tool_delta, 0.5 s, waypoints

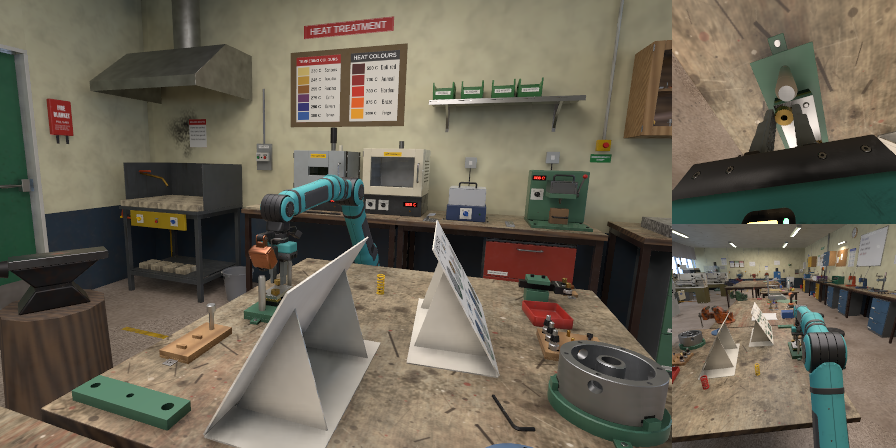R -172 371 1142, 0 100 0, 91 0 -41, 24. Base. Camera 445, 0 17 99, 100 -2 0

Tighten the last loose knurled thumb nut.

R499499500500499644476 B500500500
